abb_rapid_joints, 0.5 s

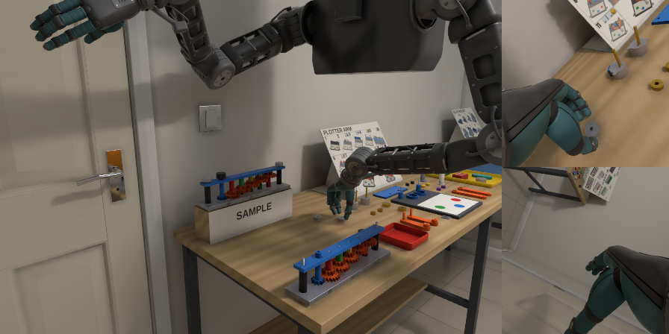R joints 63 11 -46 79 0 -80 -29, 744 -135 534, 53 -72 -44, 75 64 -15, 96, tips 15 -12 123, 21 106 124, 4 106 125, -13 107 122. L joints -2 26 -86 105 19 -46 -33, 1 -67 30, 0 0 -100, 34 94 0, 36, tips 15 -21 124, 24 -73 125, 6 -73 125, -10 -40 66. Torso joints 634. Base. Camera 923 579 451, -62 -75 -23, -77 64 -2
T_ROB_R: MoveAbsJ [63.2,10.6,-45.6,79.3,-0.3,-79.7,-29.4], vmax, fine, tool0;
T_ROB_R: g_MoveTo 96.0;
T_ROB_R: Set_thumb [15.0,-12.0,123.1];
T_ROB_R: Set_index [21.1,105.6,124.2];
T_ROB_R: Set_middle [3.9,106.3,125.3];
T_ROB_R: Set_ring [-12.5,106.7,121.6];
T_ROB_L: MoveAbsJ [-2.4,26.3,-85.8,105.3,18.9,-45.9,-32.8], vmax, fine, tool0;
T_ROB_L: g_MoveTo 36.4;
T_ROB_L: Set_thumb [15.1,-21.4,124.2];
T_ROB_L: Set_index [23.8,-72.6,125.2];
T_ROB_L: Set_middle [6.1,-73.1,124.9];
T_ROB_L: Set_ring [-9.9,-40.3,65.9];
Set_torso [633.6];
Set_base [0.0,0.0,0.0];

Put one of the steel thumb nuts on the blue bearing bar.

T_ROB_L: MoveAbsJ [-2.0,25.7,-86.0,102.6,19.8,-44.0,-33.7], vmax, fine, tool0;
T_ROB_L: g_MoveTo 36.8;
T_ROB_L: Set_thumb [15.0,-21.1,124.2];
T_ROB_L: Set_index [23.8,-72.6,125.0];
T_ROB_L: Set_middle [6.1,-73.3,124.9];
T_ROB_L: Set_ring [-9.8,-40.3,66.0];
